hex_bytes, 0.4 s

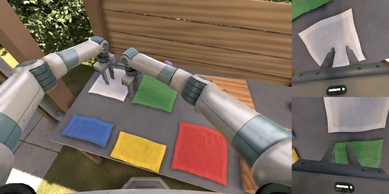R -73 694 531, -1 100 0, 51 1 86, 43. L -231 694 628, 0 100 0, -51 0 -86, 44. Base. Head 0 54. Camera 756, 0 82 58, 100 0 0

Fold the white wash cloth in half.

7FA80A803800800800A908067F5802800800800A77BE54479EE800800
